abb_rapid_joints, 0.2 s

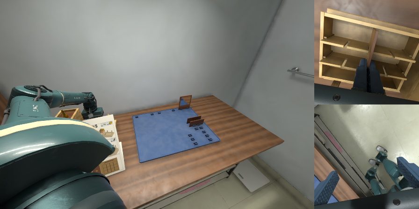R joints -19 130 36 113 -51 85 90, 370 -278 420, -1 -1 -100, -76 -65 1, 110. L joints 64 88 -101 55 -67 61 12, 268 721 86, 0 0 -100, -79 61 0, 3. Torso joints 456. Base. Head 40 34. Camera 97 57 623, 63 53 -56, 64 -77 0
T_ROB_R: MoveAbsJ [-19.0,129.9,35.8,113.1,-51.5,85.4,90.3], vmax, fine, tool0;
T_ROB_R: g_MoveTo 110.0;
T_ROB_L: MoveAbsJ [64.1,88.2,-100.6,54.5,-67.1,60.5,12.4], vmax, fine, tool0;
T_ROB_L: g_MoveTo 2.9;
Set_torso [456.2];
Set_base [0.0,0.0,0.0];
Set_head [40.0,34.0];

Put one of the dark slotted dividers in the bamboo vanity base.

T_ROB_L: MoveAbsJ [63.2,87.5,-101.1,53.7,-66.0,59.6,11.8], vmax, fine, tool0;
T_ROB_L: g_MoveTo 0.2;
